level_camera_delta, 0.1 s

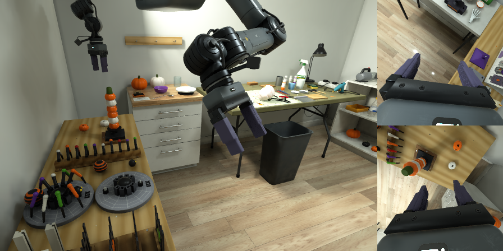R -457 197 1124, 0 100 0, -83 0 56, 64. L 131 211 398, 48 77 -43, -67 0 -74, 94. Base. Camera 1297, 1 42 91, 100 -2 0

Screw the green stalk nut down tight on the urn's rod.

done
